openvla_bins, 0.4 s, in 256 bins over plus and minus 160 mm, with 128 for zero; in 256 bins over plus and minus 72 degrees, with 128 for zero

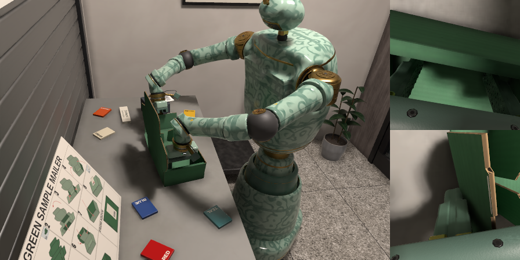R -146 -9 1384, 10 97 20, 36 15 -92, 0. L -54 157 1194, -6 82 57, -93 15 -32, 75. Base. Camera 790, 5 -84 -53

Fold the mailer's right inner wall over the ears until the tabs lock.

137 126 102 110 106 120 0 128 128 128 128 128 128 174 128 128 128
